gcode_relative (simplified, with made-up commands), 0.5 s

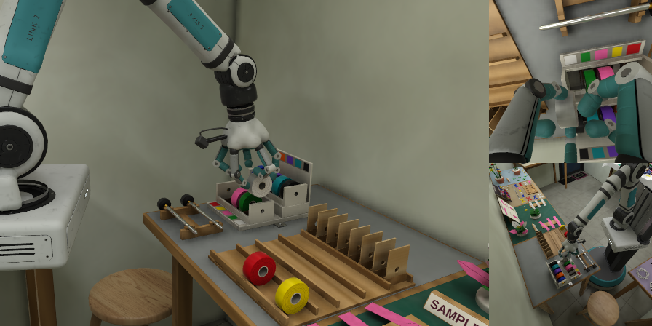R 517 194 108, 19 6 -98, 68 72 17, 48, tips 0 -19 144, 25 -8 109, 16 22 109, -29 41 148, -26 -9 108. Base. Camera 300 -808 448, 19 94 -28, 98 -18 4

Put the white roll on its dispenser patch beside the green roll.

G91 G1 X-1.3 Y15.2 Z-10.2 A0.1 B-0.4 C0.2 S33.8
